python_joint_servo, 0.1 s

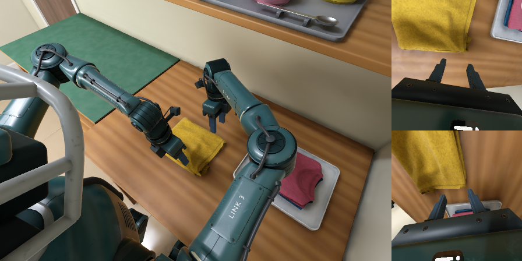R joints 102 11 -106 63 -74 94 -35, 539 -85 915, -11 -15 -98, 99 -10 -10, 50. L joints 104 21 -99 118 89 -65 86, 360 -32 913, 14 -28 -95, -24 -94 24, 49. Torso joints 315. Base. Camera 111 -240 1492, 51 30 -81, 49 -87 -1
right.servo_j([1.777, 0.188, -1.849, 1.091, -1.289, 1.643, -0.615])
right.gripper.move(0.050)
left.servo_j([1.817, 0.370, -1.734, 2.065, 1.556, -1.135, 1.496])
left.gripper.move(0.049)
torso.move(0.315)
base.move(0.000, 0.000, 0.000)

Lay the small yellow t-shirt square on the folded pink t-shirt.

right.servo_j([1.772, 0.165, -1.843, 1.071, -1.299, 1.655, -0.721])
left.servo_j([1.813, 0.399, -1.733, 2.088, 1.546, -1.124, 1.495])
